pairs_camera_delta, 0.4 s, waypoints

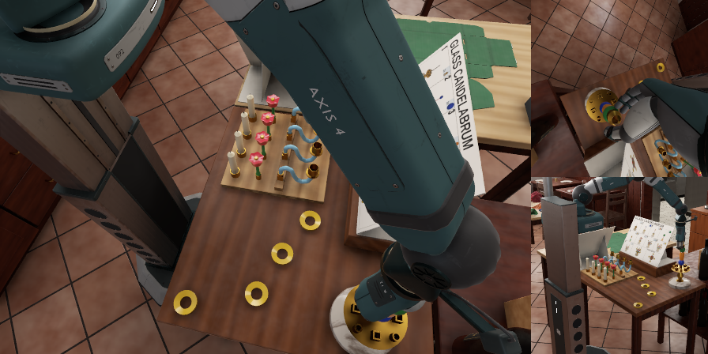R 206 183 470, 62 28 73, -75 49 45, 40, tips 15 19 124, 21 75 125, 4 74 125. Base. Camera 799, -5 -52 -86

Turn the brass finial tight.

position x=+2 y=+1 z=-1 rotation rx=-2.2 ry=-26.5 rz=-43.9 grip=+1 thumb thumb_x=+0 thumb_y=+0 thumb_z=+0 index index_x=+0 index_y=+0 index_z=+0 middle middle_x=+0 middle_y=+0 middle_z=+0 | base forward=+0 left=+0 turn_left=+0.0
